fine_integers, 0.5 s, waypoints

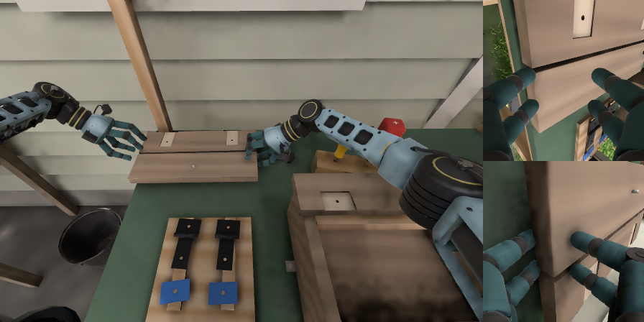R 579 44 39, -9 72 -69, -9 68 72, 27, tips 19 -29 131, 19 14 124, -19 14 125, -19 -29 132. L 534 394 72, 9 -67 -73, 10 -73 68, 52, tips 19 34 131, 19 -34 131, -19 -34 131, -19 34 131. Base. Head 8 49. Camera 132 10 531, 65 9 -76, 14 -99 0
57851,4367,3938,1849,-28407,-12179,2730,1855,-2936,13089,1857,1415,12442,-1857,1419,12486,-1857,-2927,13192,53394,39386,7161,23879,1604,634,5243,1858,3432,13129,1857,-3431,13096,-1857,-3435,13119,-1857,3440,13121,0,0,0,1383,8560

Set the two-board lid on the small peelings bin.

57750,4488,2666,1883,-28817,-11254,1303,1857,-929,12423,1857,95,12146,-1857,97,12082,-1857,202,11888,53287,39651,5999,23885,1612,648,5055,1858,3336,13129,1857,-3333,13095,-1857,-3365,13115,-1857,3345,13121,0,4,-1,1381,8559
